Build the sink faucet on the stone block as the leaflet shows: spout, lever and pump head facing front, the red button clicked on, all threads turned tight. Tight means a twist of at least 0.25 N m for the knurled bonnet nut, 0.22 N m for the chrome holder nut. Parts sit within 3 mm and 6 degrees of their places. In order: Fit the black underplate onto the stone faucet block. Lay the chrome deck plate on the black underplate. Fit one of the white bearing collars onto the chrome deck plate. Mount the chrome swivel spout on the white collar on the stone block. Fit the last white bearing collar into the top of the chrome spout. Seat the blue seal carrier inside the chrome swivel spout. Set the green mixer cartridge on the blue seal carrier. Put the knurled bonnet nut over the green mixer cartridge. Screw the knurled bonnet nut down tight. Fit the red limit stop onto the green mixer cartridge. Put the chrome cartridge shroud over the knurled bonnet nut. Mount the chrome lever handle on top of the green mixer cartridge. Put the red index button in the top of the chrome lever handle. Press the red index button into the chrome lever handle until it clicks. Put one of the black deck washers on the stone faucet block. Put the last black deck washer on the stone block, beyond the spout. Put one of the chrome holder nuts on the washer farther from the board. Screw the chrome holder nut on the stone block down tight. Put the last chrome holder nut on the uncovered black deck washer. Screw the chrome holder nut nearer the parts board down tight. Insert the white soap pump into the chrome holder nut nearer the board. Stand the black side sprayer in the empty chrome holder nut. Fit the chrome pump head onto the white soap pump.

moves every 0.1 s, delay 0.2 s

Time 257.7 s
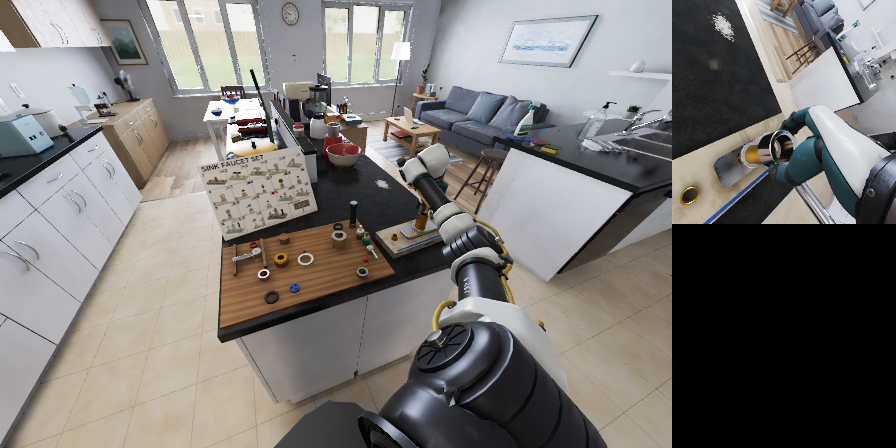C539 R582615428505599491555505583048t515513624i524577625m507576626r490543556l478542551e567583332 E458538

hold
R501504497499499500500
R502510496499498500500
R501512496499498500500t504533492
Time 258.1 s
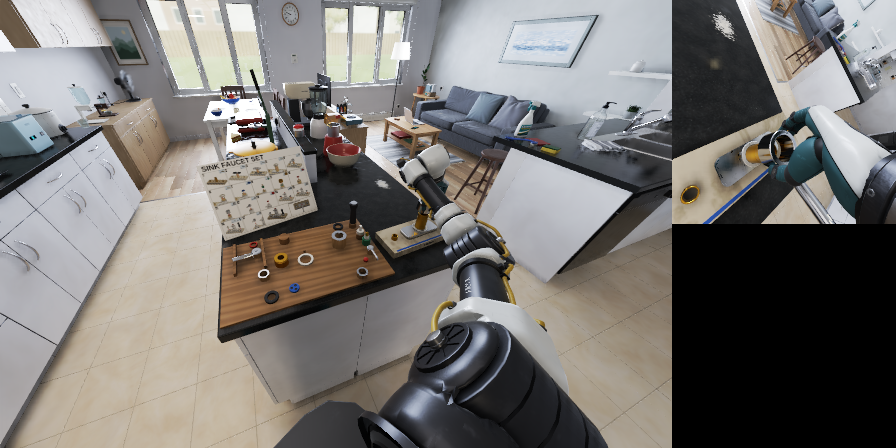C539 R581615428505599491555505583048t515513624i524577625m507576626r490543556l478542551e568583332 E458538

R500508497
hold
hold
R499498497
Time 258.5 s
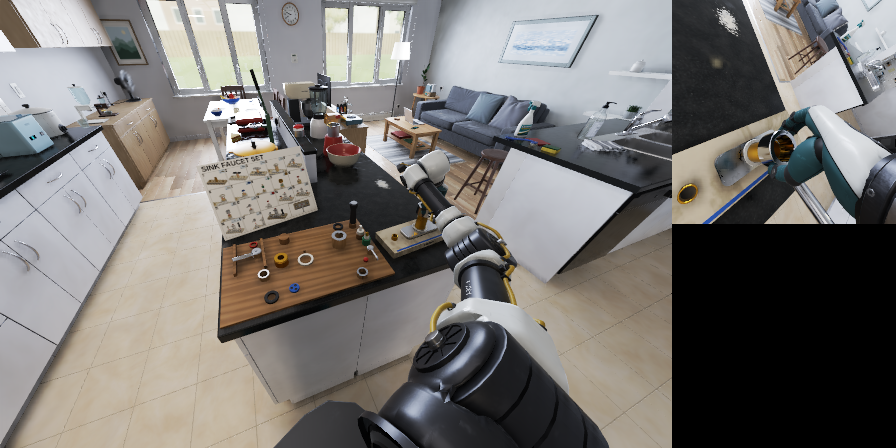C539 R582620428505599490553506584048t516513624i524577625m507575626r490543556l478542551e568584331 E458538

hold
hold
R499507498
R499517498
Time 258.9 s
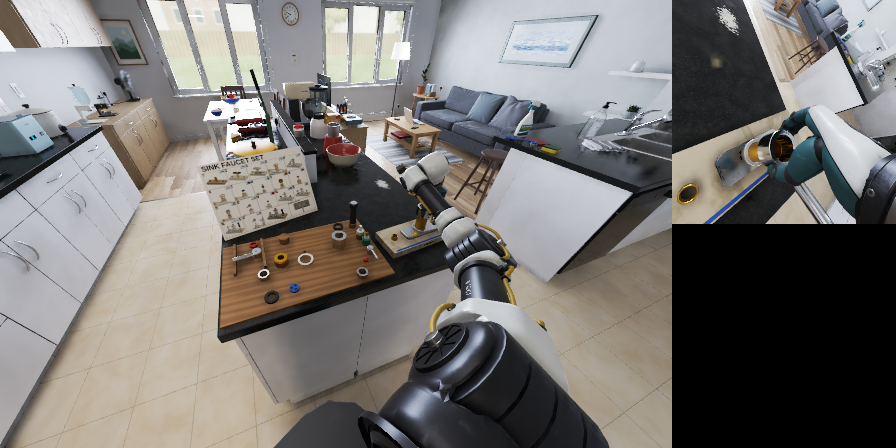C539 R582621428505599490553506584048t516513624i524577625m507575626r490543556l478542551e568584331 E458538

R499524497
R500524497
R499520497
R499515498
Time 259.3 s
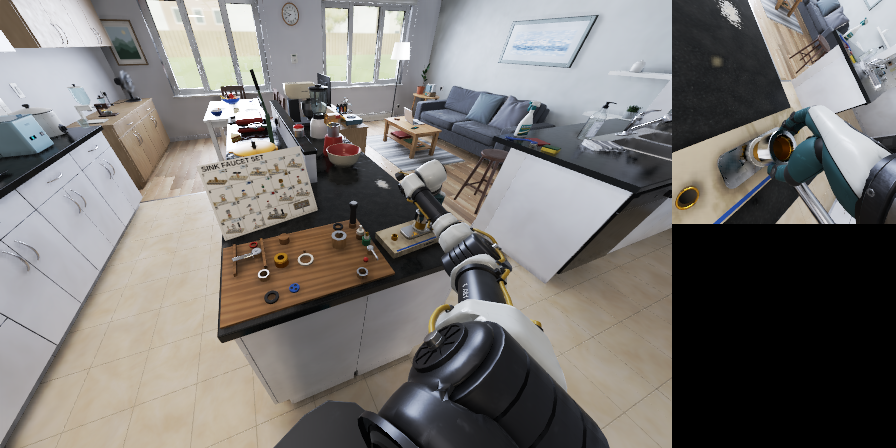C539 R582628428505599490553506584048t516513624i524577625m507575625r490543556l478542551e567587330 E458538

R499510498
R499507498
R499503498
Rt501533492
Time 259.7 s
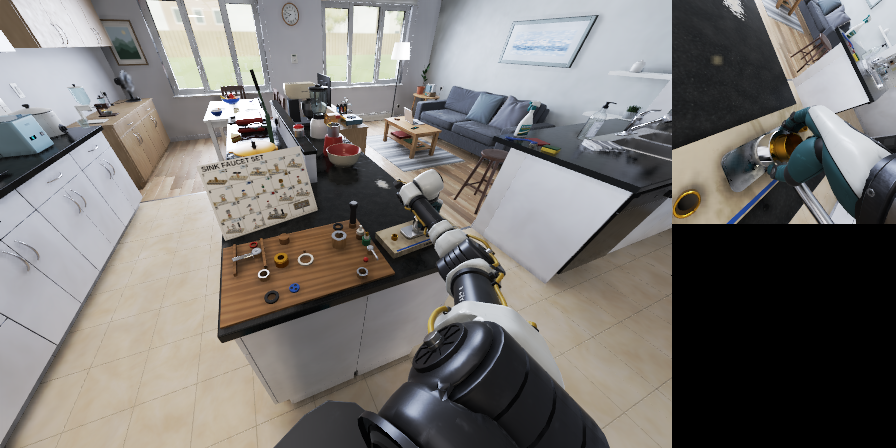C539 R582635428505599490553506584048t516513624i524577625m507575625r490543556l478542551e565590330 E458538

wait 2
Rt501517498i499491499m500492498
Rt501500500i500500501m500499500
Rt500498500i500502500m500502500
Rt500497500i500504500m500504500
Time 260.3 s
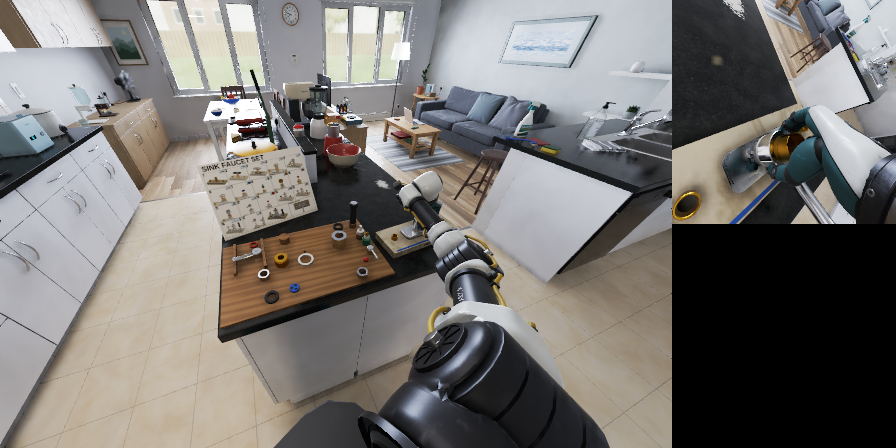C539 R582636428505599490553506584048t516513624i524577625m507575625r490543556l478542551e565591330 E458538

Rt500492499i500510499m500512499r500499502l500499501
Rt500492500i500511500m500513500r500498506l501498505
Rt500495500i500507500m500509500r500499505l500499503
Rt499500500i500502500m500502500r500497505l501498506
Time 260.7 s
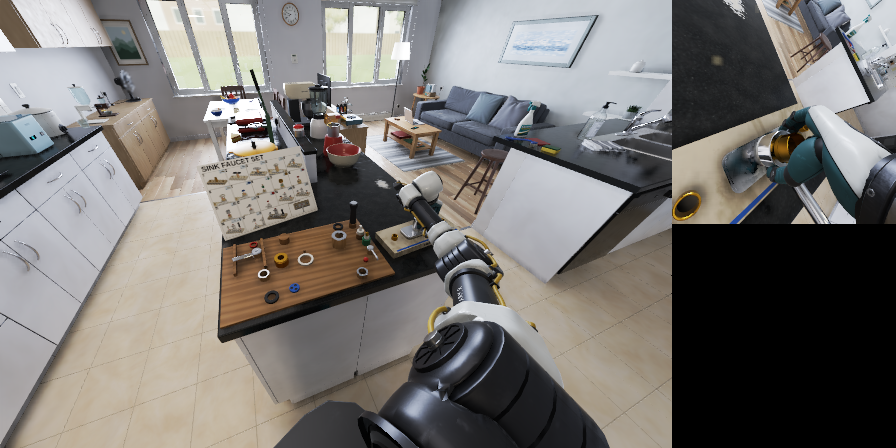C539 R582636428505599490553506584058t516508624i524582626m507581625r490543556l478542551e565591330 E458538

Rr500499507
R499500498t500502500r500499507
Rt500501500r500501507l500500502
hold
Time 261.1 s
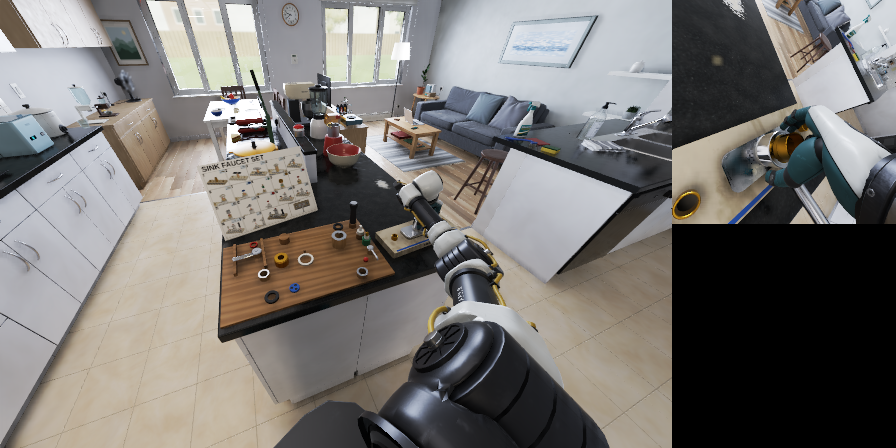C539 R582635428505599490553506584069t515504624i524588626m507589625r490539562l478539557e565590330 E458538

Rr500501504
Rt500506500i500495500m500495500r500501500
Rr500500498
Ri500495500m500495500
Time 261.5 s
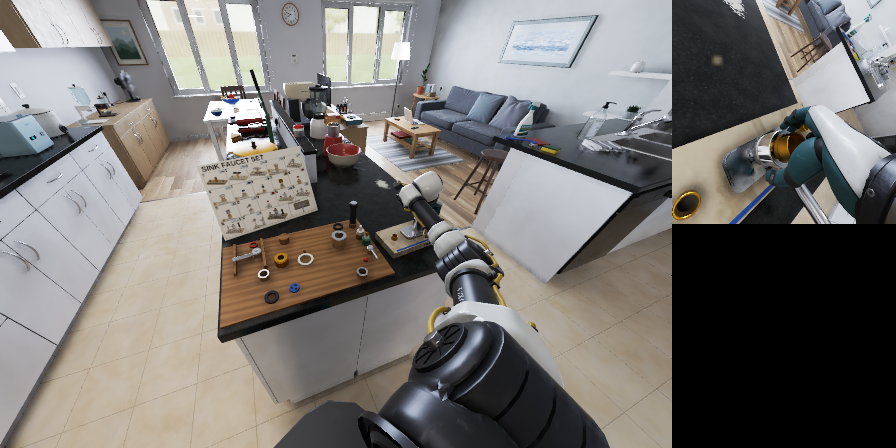C539 R582636428505599490553506584068t515505624i524588625m507588625r490540569l478539559e565591330 E458538

Rt500505500i500495500m500495500
Rt500504500i500495500m500495500
Rt500499500i500495500m500495500r500500499
Rt500499500i500495500m500495500
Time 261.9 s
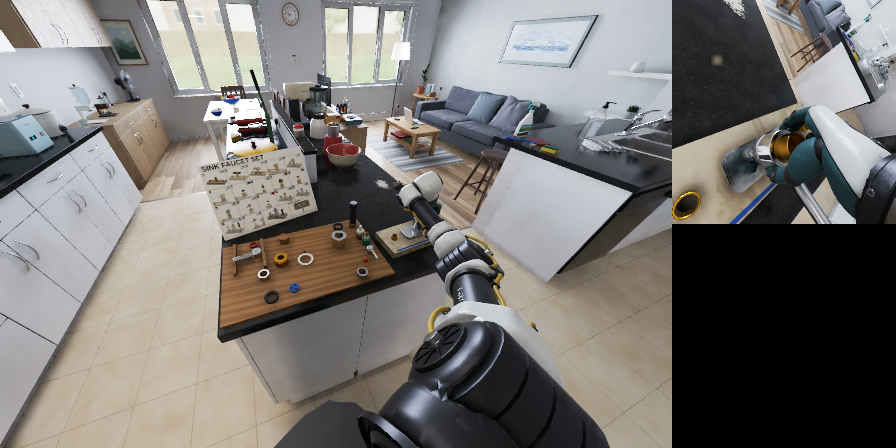C539 R582636428505599490553506584057t515510624i524582625m507582625r490540567l478539559e565591330 E458538

Ri500498500m500495500
Ri500501500m500495500
Rt500504500i500498500m500499500
Rt500509500i499495500m500497499r500500497l501500499
Rt501514499i499493499m500495498l501501497
Rt501514499i499493499m500493498r500500497
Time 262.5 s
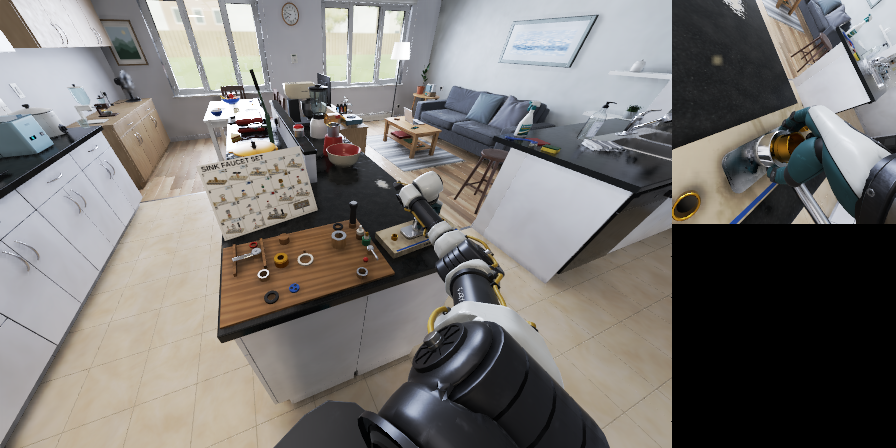C539 R582636428505599490553506584052t515510624i524578626m507576626r490541567l478539559e565591330 E458538

Rt501514498i499492498m500492498r500500497
Ri500492499r500500497l500500498
Rt501514499r500500497l500500498
Rr500500497l500500498
hold
R498497498500499500500r500500497l500501498
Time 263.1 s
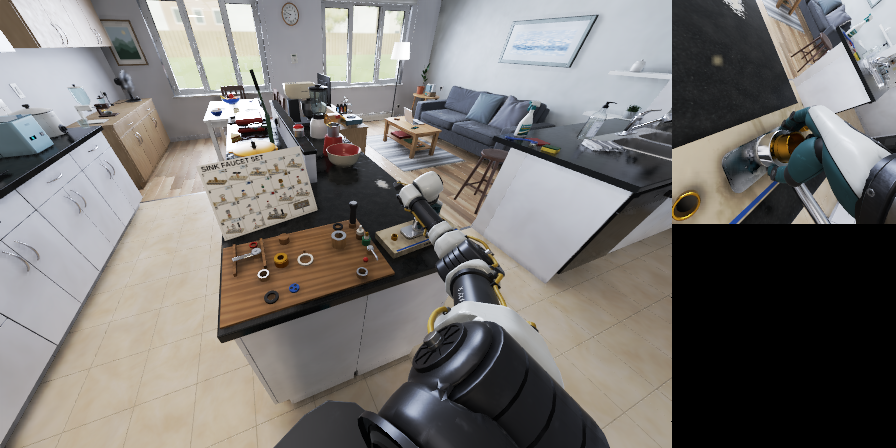C539 R582636428505599490553506584049t515512624i524577625m507575625r490541562l479540555e565590330 E458538

R498497498500497500500
R498497498500496499500
Ri499492499m499493499r500501497l500501498
hold
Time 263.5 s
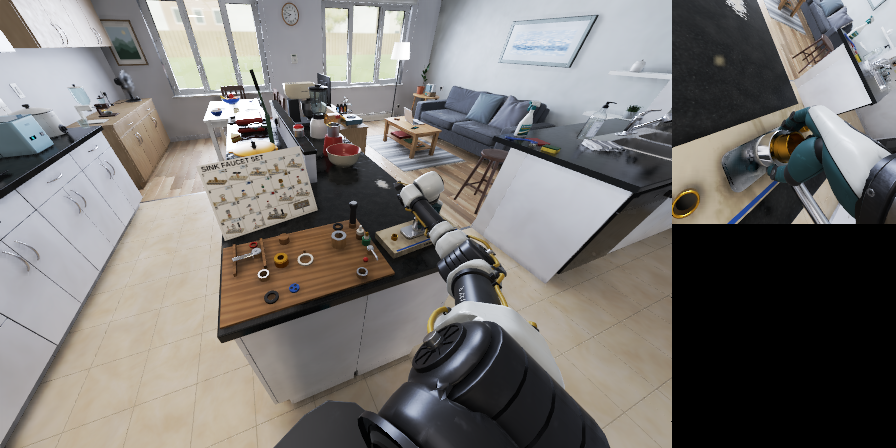C539 R582636428505599490551506586049t515512625i524577625m507575625r490541560l478541553e565590329 E458538

hold
Rt500507500i499496500m500497499
Rt500501500i501500500m501500500r500499502l500499501
Rt500498500i500502500m501502500
Rt500496500i500504500m500504500
Rt500491500i500511500m500513500r500500502l500500501
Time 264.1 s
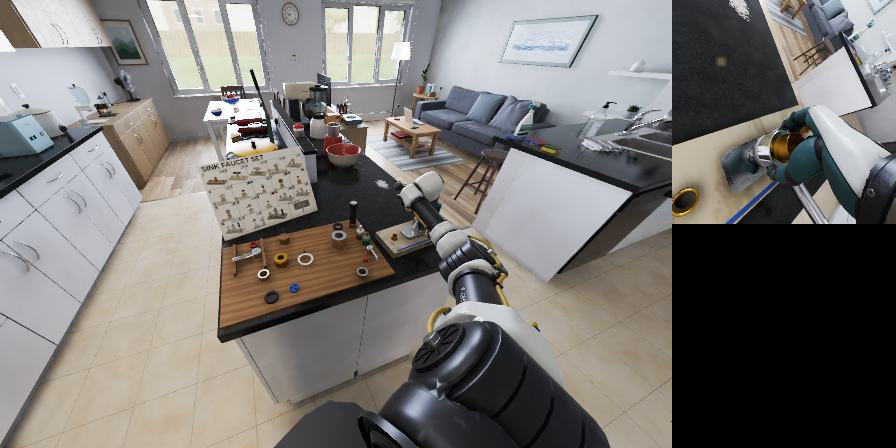C539 R582636428505599490550506586050t515511625i524578626m506576626r490542558l478542551e566590329 E458538

Rt500493500i500510500r500500504l501498503
Rt500498500i500506500m500508500r500500505l501498505
Rr500500506
Rr500501506l500500503
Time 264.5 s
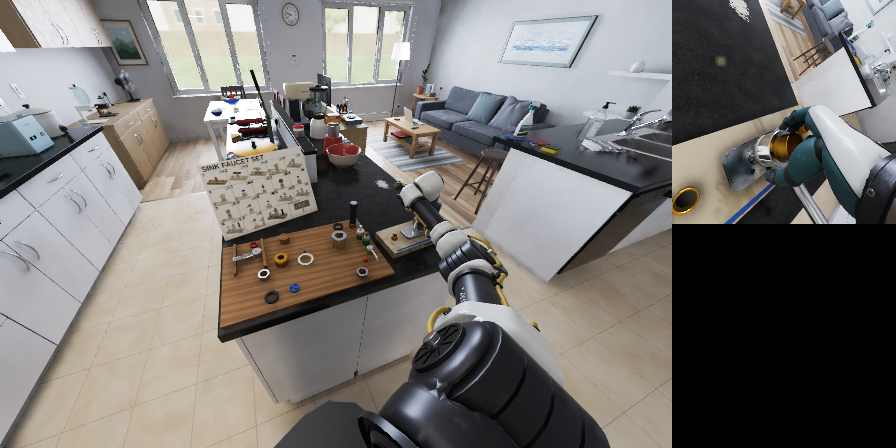C539 R582635428505599490550506586068t515504625i524587626m507587626r490541560l478541553e566590329 E458538

Rr500500506
Rr500500506l500500502
Rr500499504
hold
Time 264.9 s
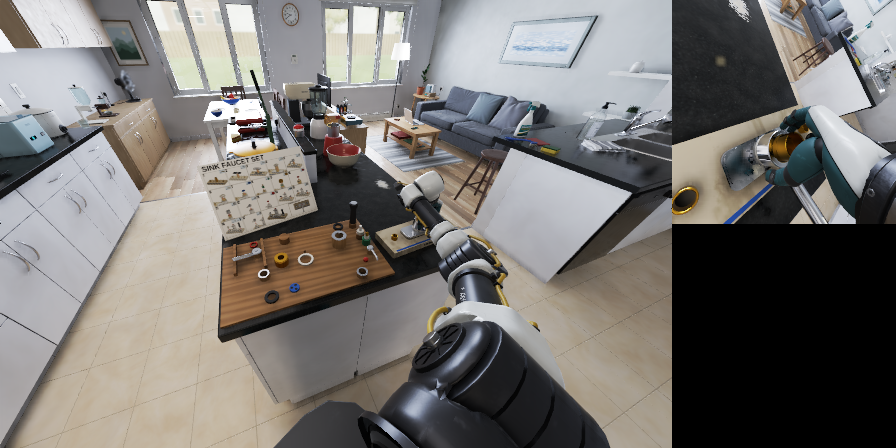C539 R582635428505599490550506586069t515505625i524588626m507589626r490541566l478539558e566590330 E458538

R499496498t500499500i499501500m500501500
R499485498r500500501
R499473498r500500499
R499463498
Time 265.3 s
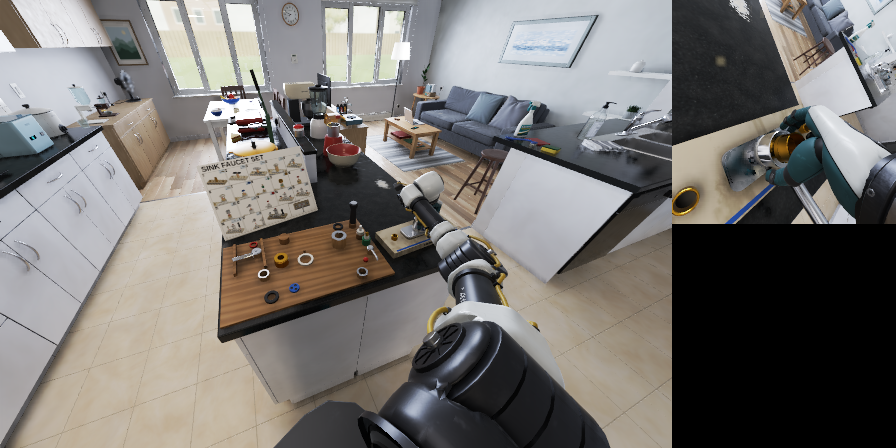C539 R582636428505599490550506586069t515505625i524589626m507589626r490540570l478539559e566590329 E458538

R497461496r500501497
R486464493501500500500r500500498
R471471488501500501500r500500498
R456480483501499501500
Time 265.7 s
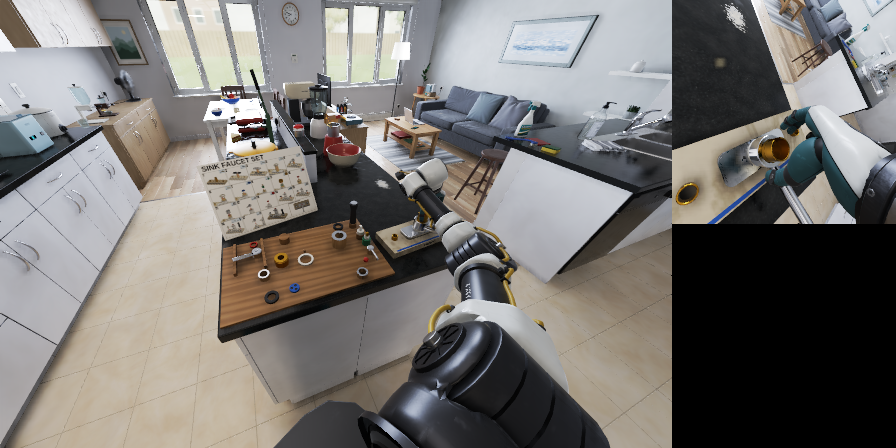C539 R582623428506599490550506586070t515504625i523589626m507590626r490540569l478539559e569585330 E458538

R447486480r500500499
R442490479501500501500r500500499
R442490480501500502500
R442490480
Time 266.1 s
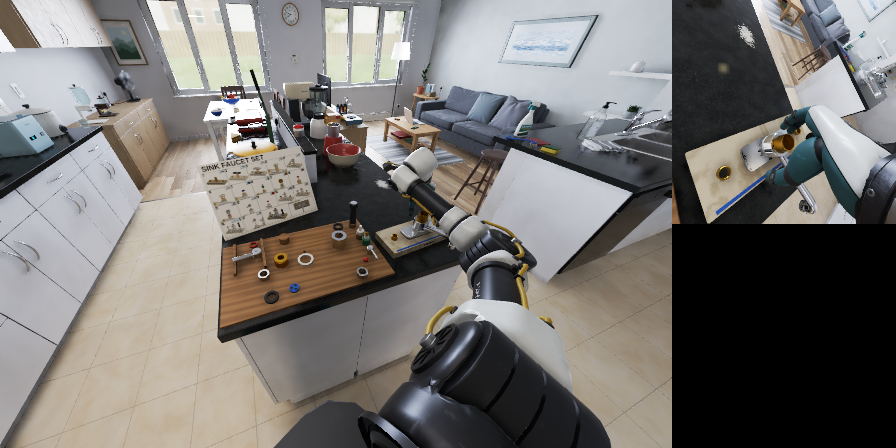C539 R566615423505600492549505587070t515504625i523589626m507590626r490540567l478539559e574582328 E458538

R442491481501499501500
R440492481501499501500
R440494481501499501500
R441500480501500501500
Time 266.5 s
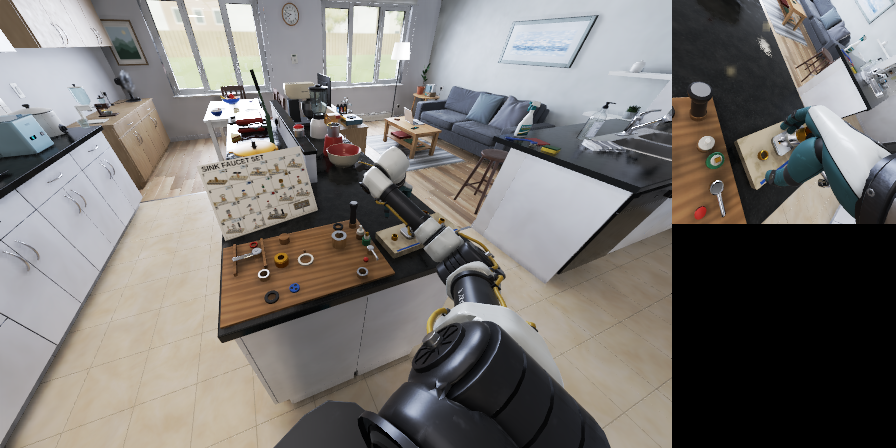C539 R543611415504600494549504587070t515504625i523589626m507590626r490540566l478539559e563593329 E458538

R443509480501500501500
R446517481501500501500
R448522483501499500500
R449526483501499500500
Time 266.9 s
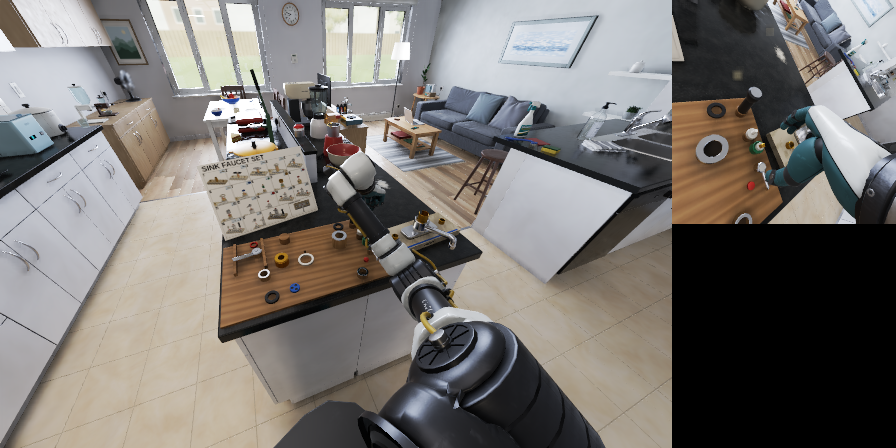C539 R519612407502600496549503587070t515504625i523589626m507590626r490540566l478539559e540607329 E458538

R449527482502499501500
R449527482
R450527482501500501500
R450526483501500501500
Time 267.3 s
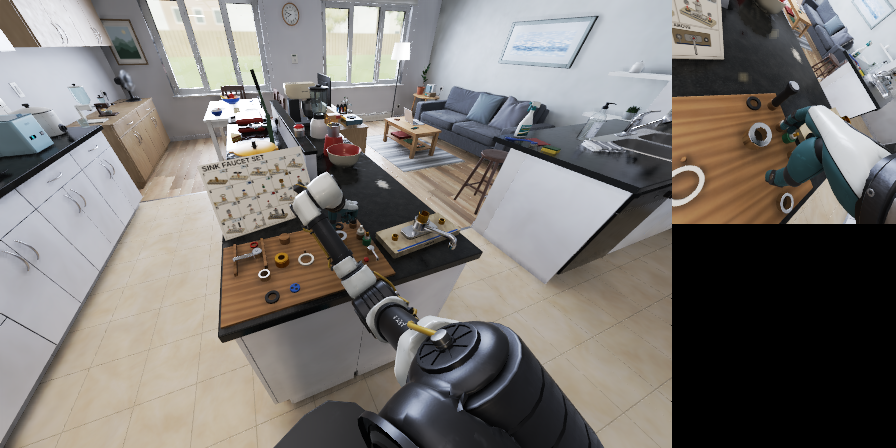C539 R498623401501600498548501588070t515504625i523589626m507590626r490540566l478539559e519617321 E458538

R453525484502500501500
R461520486
R473514489501499501500
R486507494
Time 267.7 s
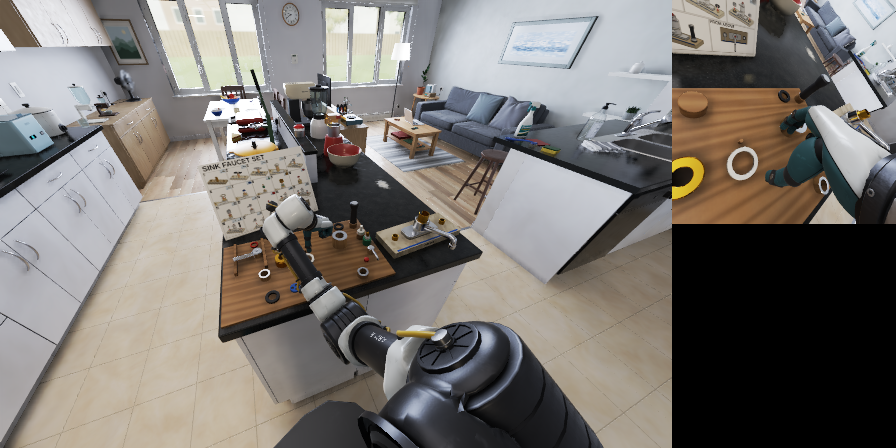C539 R476635394500600500548500588070t515504625i523589626m507590626r490540566l478539559e500621308 E458538

R496502497
hold
hold
hold
